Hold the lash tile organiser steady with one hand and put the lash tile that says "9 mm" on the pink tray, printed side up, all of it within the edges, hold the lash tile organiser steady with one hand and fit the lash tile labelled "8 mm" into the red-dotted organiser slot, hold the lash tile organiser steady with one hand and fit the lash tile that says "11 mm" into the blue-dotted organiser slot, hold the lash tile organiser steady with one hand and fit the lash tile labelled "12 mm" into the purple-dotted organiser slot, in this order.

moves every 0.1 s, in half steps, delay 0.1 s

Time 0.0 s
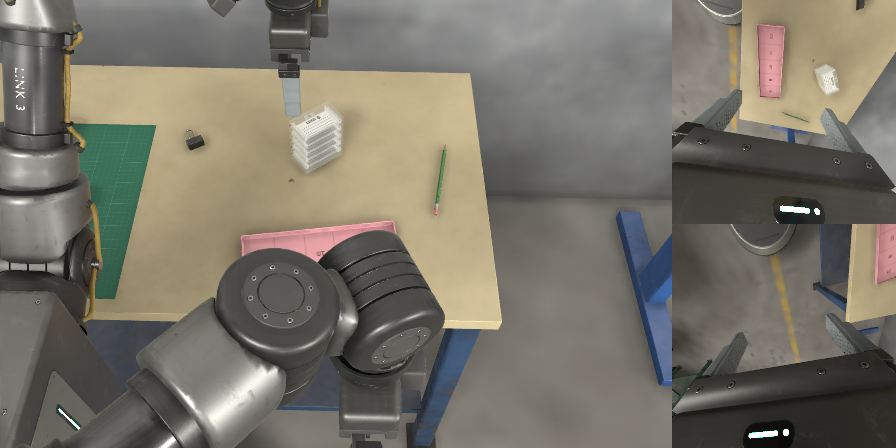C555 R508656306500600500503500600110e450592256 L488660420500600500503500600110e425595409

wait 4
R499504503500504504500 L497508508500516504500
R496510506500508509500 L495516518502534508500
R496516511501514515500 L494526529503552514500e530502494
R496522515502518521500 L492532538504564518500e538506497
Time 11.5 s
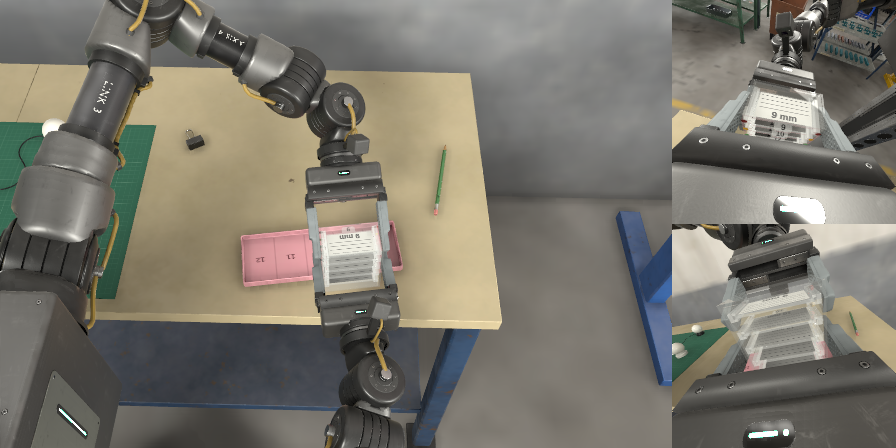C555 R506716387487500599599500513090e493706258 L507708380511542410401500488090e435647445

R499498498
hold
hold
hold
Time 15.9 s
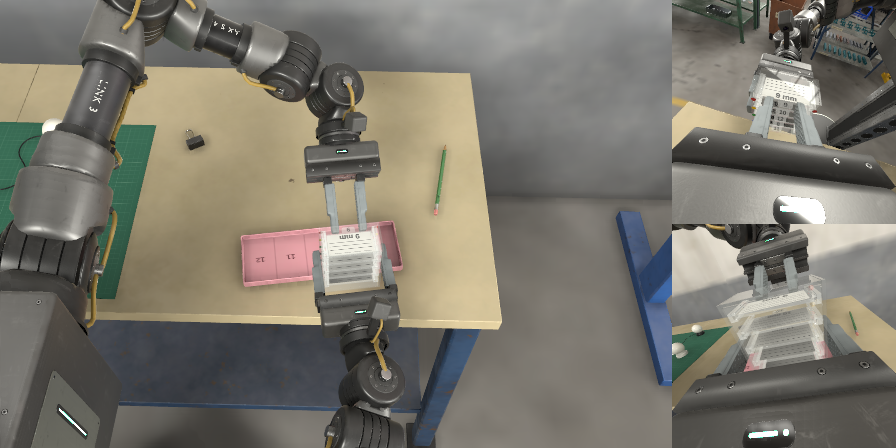C555 R506716387487500599599500513090e493706258 L506706388510542410401500489030e432647445

hold
L499500498500500500470
hold
hold
hold
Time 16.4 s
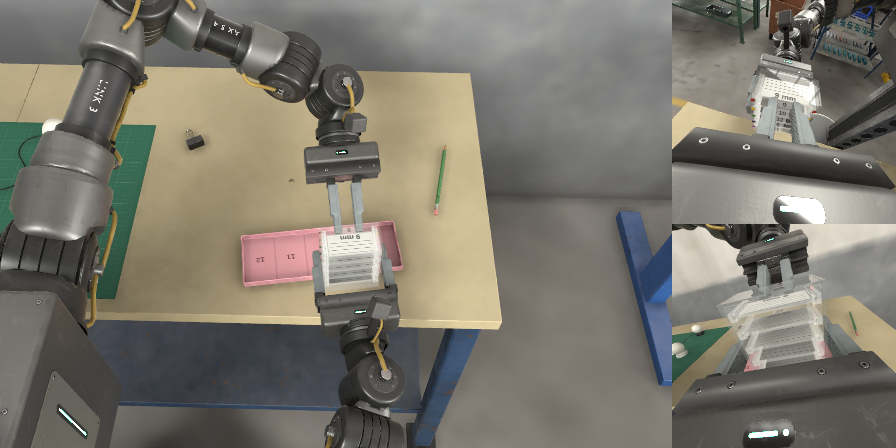C555 R506716387487500599599500513090e493706258 L506706388510542410401500489019e432647445

hold
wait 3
L496498515
L494498534
L493498550
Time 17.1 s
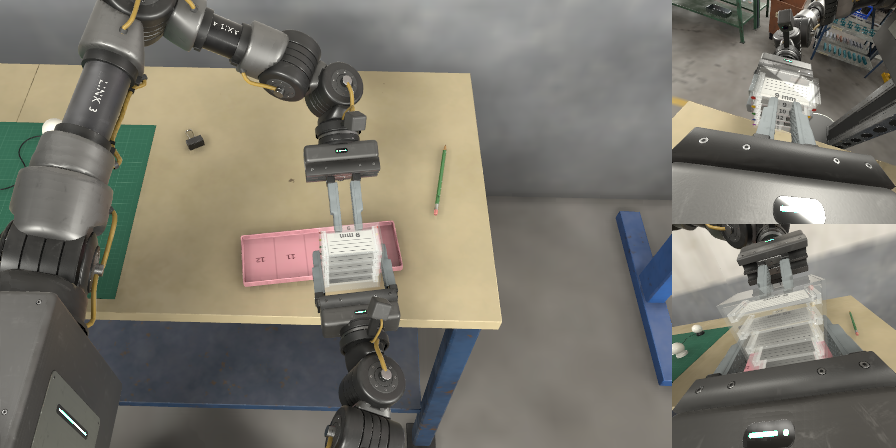C555 R506716387487500599599500513090e493706258 L506706390511542410401500488019e432647445

L492500560
L492500569
L491508573503500501500
L500544563512500501500
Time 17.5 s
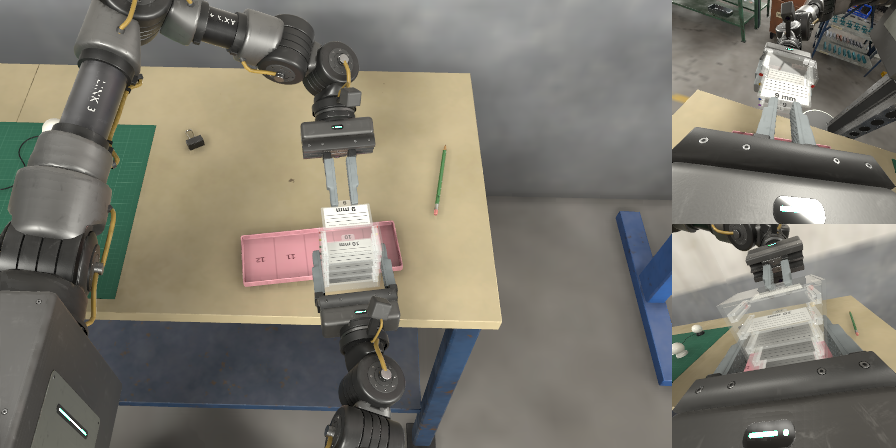C555 R506716387487500599599500513090e493706258 L505706402511542410401500488019e430647446

L510586547524500504500
L518618522531500505500
R502500499 L521630510533498504500
L514620502526498503500
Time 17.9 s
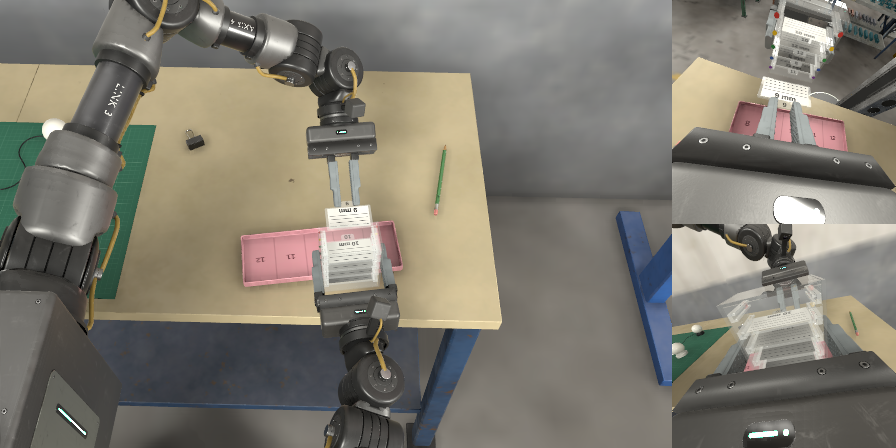C555 R506716387487500599599500513090e493706258 L507723411509555417401500489019e438646443

L507600501516498501500
L503572501
L500546500
L499520498
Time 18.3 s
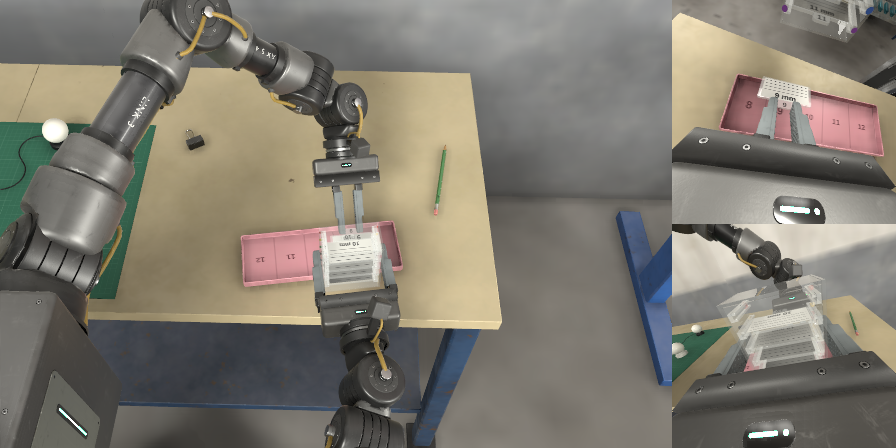C555 R506716387487500599599500513090e493706258 L508742411509563423401500488019e449652441

L499506498
hold
hold
hold
L500510500
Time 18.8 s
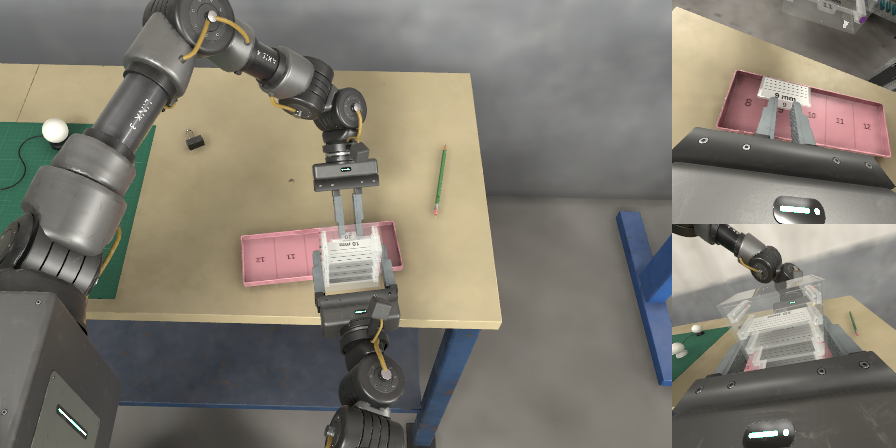C555 R506716387487500599599500513090e493706258 L508743411510563423401500488019e449653442

L500522500
L500526500
L500522500
L497518499
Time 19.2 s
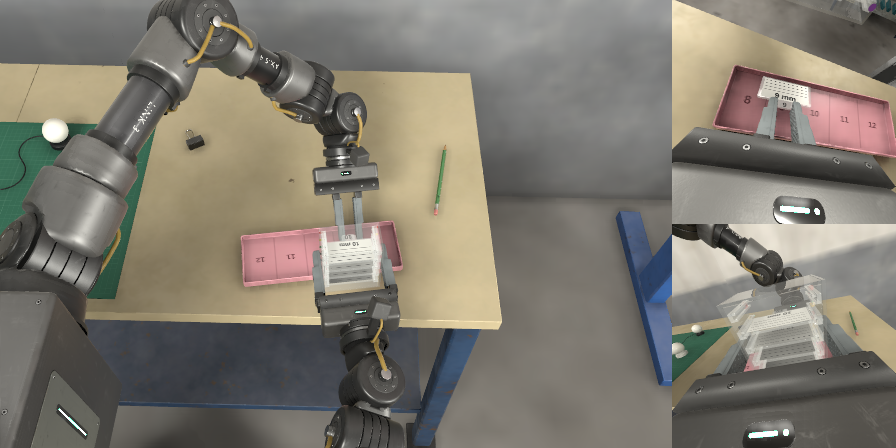C555 R506716387487500599599500513090e493706258 L508747411509563423401500488019e451656441

L499512498
hold
hold
hold
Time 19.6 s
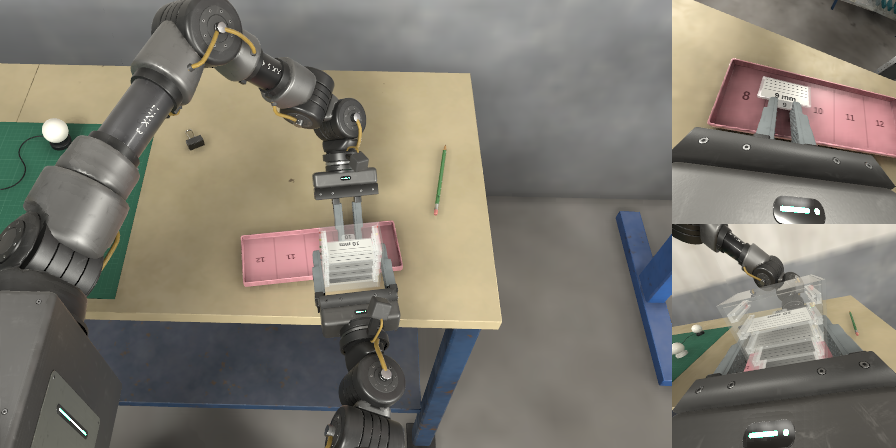C555 R506716387487500599599500513090e493706258 L508750411510563423401500488019e452658441

L500500500500500500511
hold
hold
L499498498
